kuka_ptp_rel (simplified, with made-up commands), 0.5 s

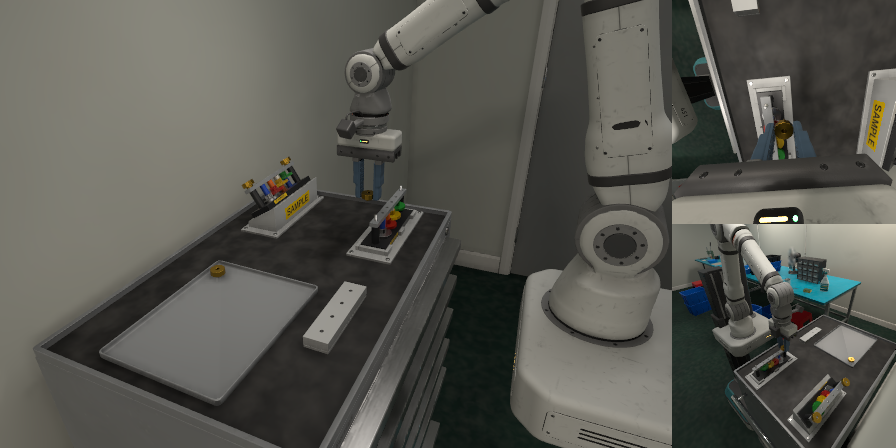R joints 6 8 117 0 54 -94, 477 -39 111, 0 1 -100, 100 -3 0, 25. Torso joints 517. Base. Camera 207 726 457, 36 -81 -46, -92 -40 -2

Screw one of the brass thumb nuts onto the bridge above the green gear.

PTP_REL {A1 15.09, A2 0.30, A3 -0.25, A4 0.02, A5 -0.06, A6 -15.10}
GRIP(0.2)
